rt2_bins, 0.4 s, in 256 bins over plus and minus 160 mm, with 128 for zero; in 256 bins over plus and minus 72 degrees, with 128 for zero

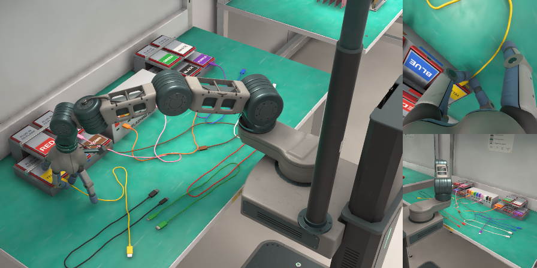R 616 391 48, 17 -1 -99, -3 100 -1, 0, tips 0 -9 157, 97 0 156, 0 10 158, -95 0 157. Base. Camera -368 1107 1201, 44 -63 -64, -82 -58 0

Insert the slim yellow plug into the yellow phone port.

0 122 129 128 128 128 128 230 128 101 141 145 128 118 128 163 150 108 128 115 128 128 128
